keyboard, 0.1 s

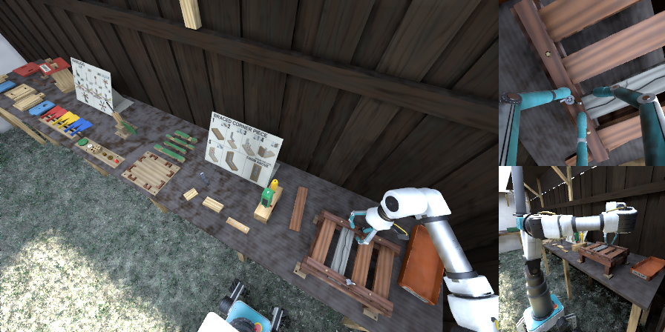R 444 832 249, 0 100 0, -99 0 -11, 42, tips 0 -28 199, 23 13 199, -24 14 199. Base. Camera 989, -1 82 57, 100 1 0

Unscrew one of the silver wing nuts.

> a4 w6 x1
